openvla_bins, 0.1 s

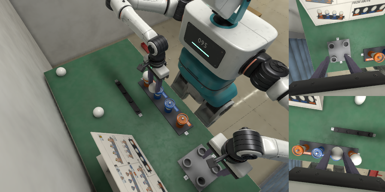R 48 -50 876, -1 54 84, -54 -71 45, 49. L 259 260 669, -1 53 85, -54 -71 44, 64. Base. Camera 848, 1 -53 -85

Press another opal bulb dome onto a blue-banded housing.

134 125 131 128 128 128 78 128 128 128 128 128 128 127 128 128 128
